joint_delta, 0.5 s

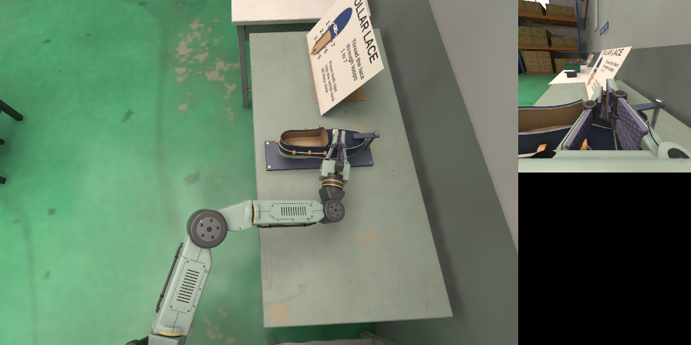R joints -32 102 111 79 -9 -75 70, 1034 75 178, 86 51 4, 51 -86 2, 5. Torso joints 607. Base. Camera 532 -35 1024, 27 24 -93, 67 -74 0

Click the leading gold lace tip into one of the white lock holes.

R503492503495499502499495
